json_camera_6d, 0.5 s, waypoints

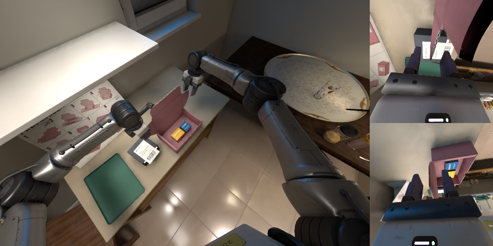R 26 -183 700, -20 66 73, 77 56 -30, 44. L -194 45 576, 4 43 90, 76 57 -31, 44. Base. Head -22 61. Camera 1490, 0 -48 -88
{"right": {"position": [0.026, -0.183, 0.700], "rotation": [0.604, -0.502, 0.619, 0.772, 0.561, -0.299], "gripper": 0.044}, "left": {"position": [-0.194, 0.045, 0.576], "rotation": [0.649, -0.696, 0.307, 0.759, 0.572, -0.310], "gripper": 0.044}, "base": [0.000, 0.000, 0.000], "head": [-0.383, 1.072]}

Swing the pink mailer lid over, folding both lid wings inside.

{"right": {"position": [0.011, -0.170, 0.695], "rotation": [0.608, -0.499, 0.618, 0.775, 0.543, -0.324], "gripper": 0.001}, "left": {"position": [-0.183, 0.031, 0.585], "rotation": [0.653, -0.692, 0.308, 0.755, 0.563, -0.336], "gripper": 0.001}, "base": [0.000, 0.000, 0.000], "head": [-0.382, 1.072]}
